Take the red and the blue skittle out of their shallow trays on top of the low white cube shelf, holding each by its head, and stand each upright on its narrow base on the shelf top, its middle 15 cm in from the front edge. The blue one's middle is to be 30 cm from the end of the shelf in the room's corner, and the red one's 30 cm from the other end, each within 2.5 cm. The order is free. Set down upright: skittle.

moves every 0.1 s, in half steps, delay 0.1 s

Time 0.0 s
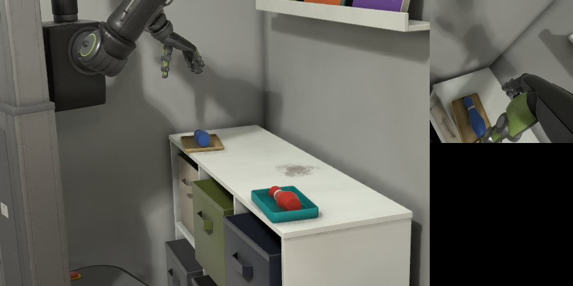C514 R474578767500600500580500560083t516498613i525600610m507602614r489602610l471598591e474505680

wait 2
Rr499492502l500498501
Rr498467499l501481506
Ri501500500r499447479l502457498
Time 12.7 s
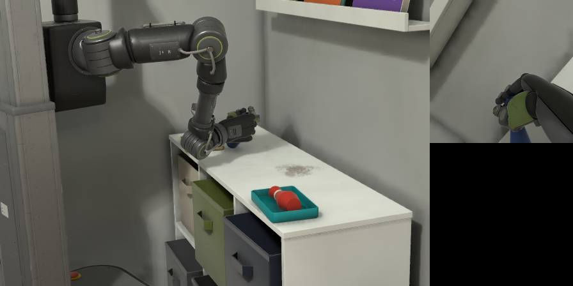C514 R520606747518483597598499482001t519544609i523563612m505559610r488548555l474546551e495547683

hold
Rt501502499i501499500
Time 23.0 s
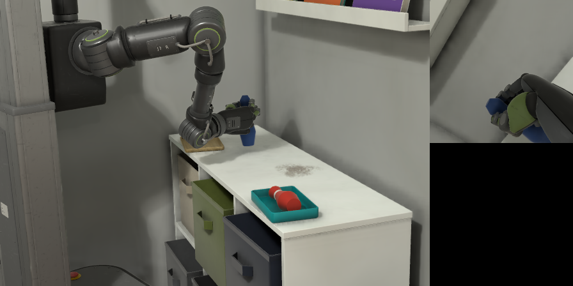C514 R519601747519483597598508482021t514531612i525568614m506568613r488547556l474545551e495542678

R500524500t508532484r500501499l500501499
R498518500504500503500
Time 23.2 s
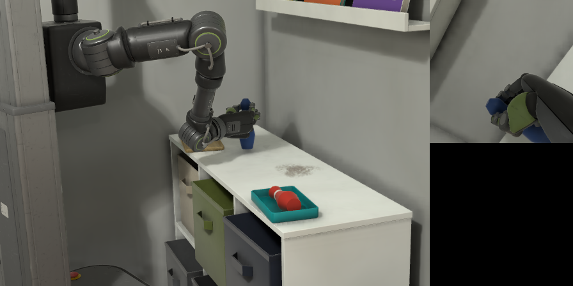C514 R520604747520481596598511482021t514531612i525568614m506568613r488547556l474545551e495543678

R498512502
R498510502
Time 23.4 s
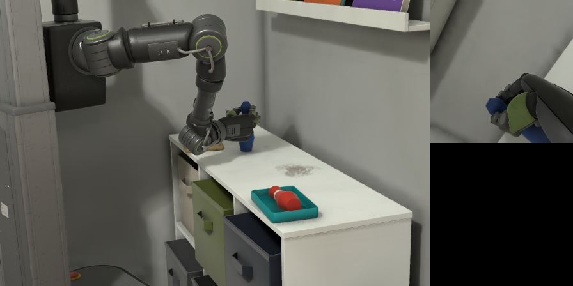C514 R520606746520480596598512482021t515531612i525568614m506568613r488548555l474546551e495545679

hold
hold
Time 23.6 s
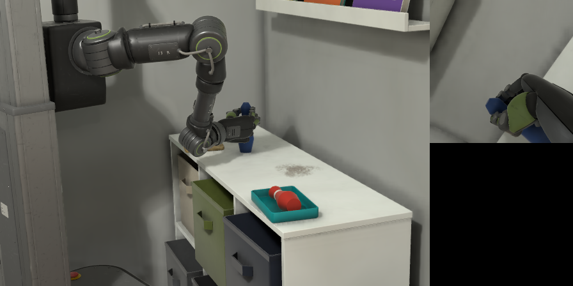C514 R520606747520480596598512482021t516531612i525568614m506568613r488548555l474546550e495546680

hold
Rt506530486i499483496m500489496
Rt505523491i499487497m500493498
Rt504516495i499491499m500495499
Rt501506499i499497500m500498500
Rt499500500i499500500m499500500
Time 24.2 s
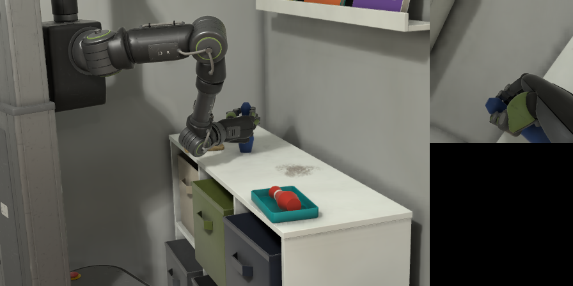C514 R520606747520480596598512482023t516530613i525569614m507568614r488548555l474546550e495547680

Rt499499499i500501500m500501499
Rt500501499m500500499
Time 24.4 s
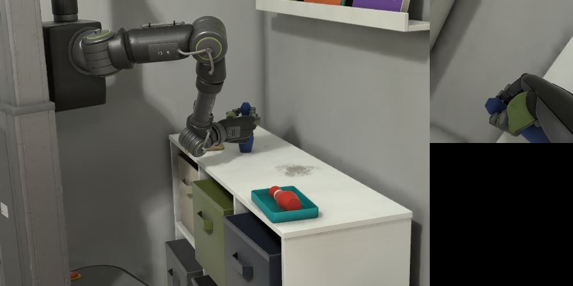C514 R520606747520481596598512482025t516528613i525570614m506569614r488548555l474546550e495547680

Rt500500499m500501500
Rt500497500i500505500m500504500
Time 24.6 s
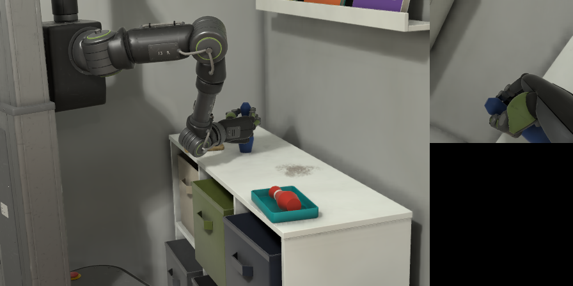C514 R520606747520481596598512482025t516528612i525569614m506569613r488548555l474546550e495547680

Rt500490501i500513500m500511501r500499504l500499503
Rt500485501i500518499m500514501r500499503
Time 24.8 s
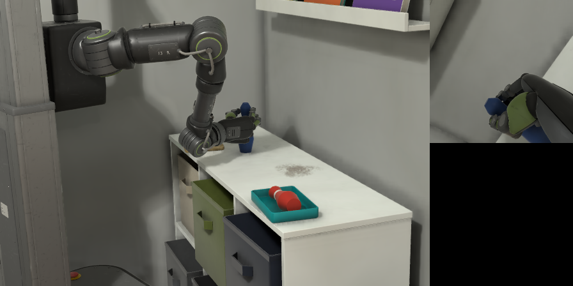C514 R520607747520481596598512482032t516525613i525573614m506574614r488547556l474546551e495547680

Rt500490501i500513500r500499506l500499505
Rm500506500l500499502
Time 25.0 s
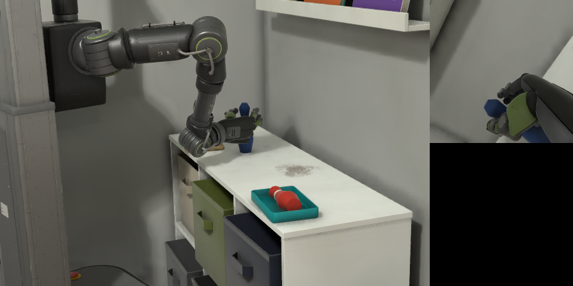C514 R520607747520481596598512482048t516517613i525581614m506581614r488547558l474545553e495547680

Ri501502500r500499504l500499504
Rr500500503
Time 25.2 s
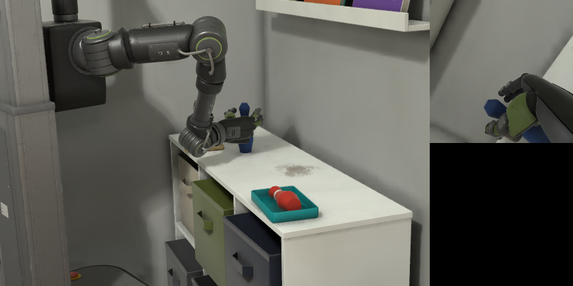C514 R520606747520481596598512482054t516515614i525585613m506584614r488546561l474544555e495547680

hold
hold
hold
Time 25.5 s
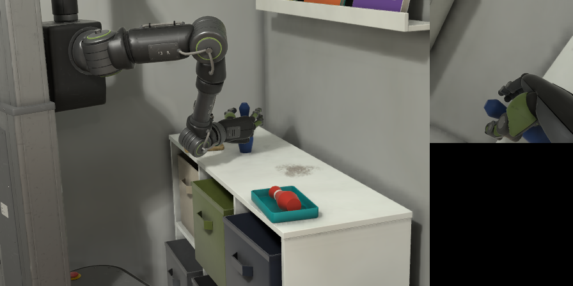C514 R520606747520481596598512482054t516514614i526585613m506585614r488546564l474544558e495547680

R487480485
R478460467498500500500
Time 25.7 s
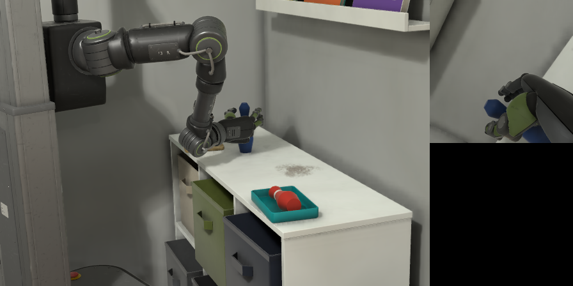C514 R519605746520481596598512482054t516514614i526585613m506585614r488546564l474544558e495546679

R480452457490498498500
R490456457480496498500t501503500i500497500m500497500e479426463
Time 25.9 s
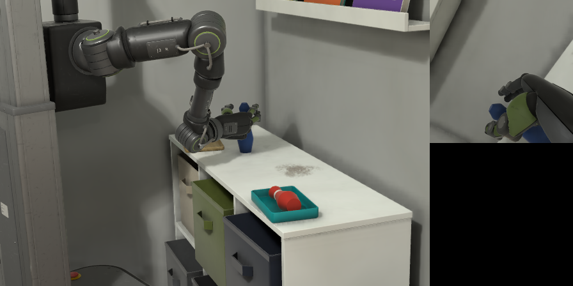C514 R517601741519483597598511482054t516514614i526585613m506585614r488546564l474544558e494540674

R499468457472494498500t501506500i500495501m500495500e471418472
R501478453465494499500i500497500e464416485
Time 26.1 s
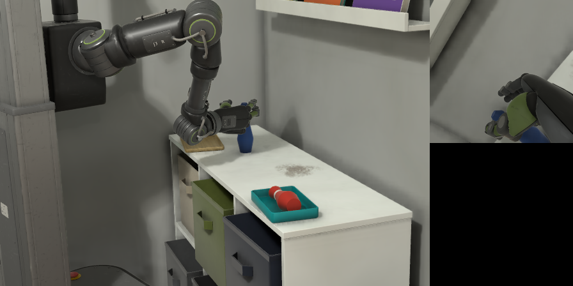C514 R516598738518490598598510483051t516516614i526583614m506583614r488546564l474544558e493536672

R505488444464494499500i500497500e460418498
R509490435464494499500t500507499m500496500r500500499e457420510
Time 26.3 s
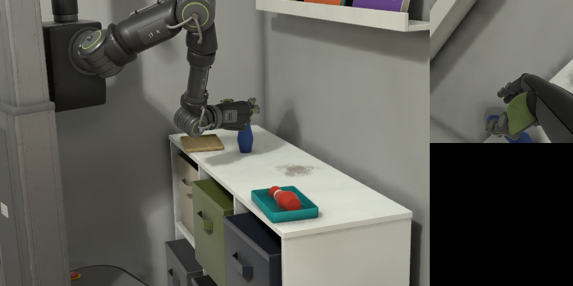C514 R517596731515506599599507485043t517520614i526578614m506580614r488546564l474544558e487522671

R513494427464494499500t500501500m501499500r500499500
R514496419462494498500r500499500
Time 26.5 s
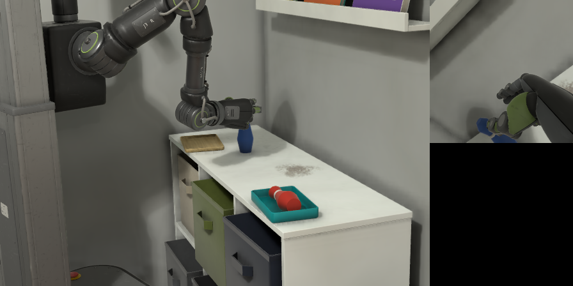C514 R518596726513515598599505486039t516522613i525576614m506579614r488546563l474544558e485519671

R516500411462494498500r500500501
R517502407462492498500m500501500r500501500
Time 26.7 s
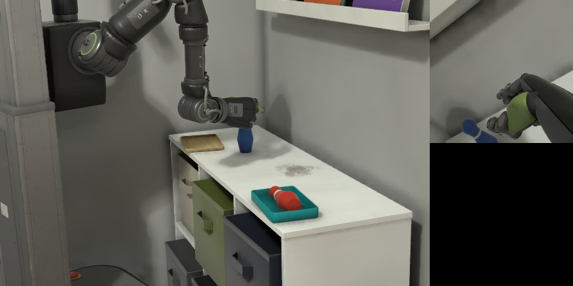C514 R520597714511532594599503488040t516521614i525576614m507579614r488546564l474544558e479510675

R518504402462492498500
R516506399464494499500
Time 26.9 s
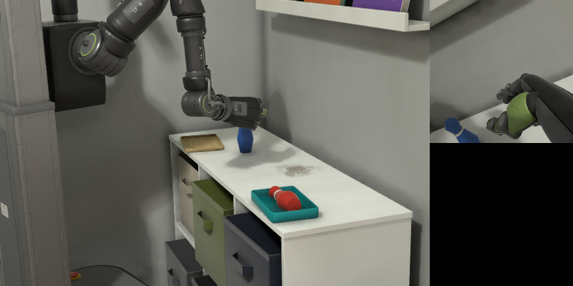C514 R521597707509541591599501490040t516521614i525576614m507579614r488546564l474544558e477508676

R516510399464494499500
R516512399464494499500
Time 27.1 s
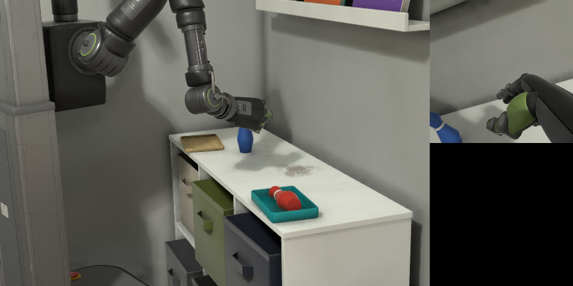C514 R523599693507555583600499493040t516521614i525576614m507580614r488547564l474544558e476507680

R516512401462492498500
R514512401462492498500
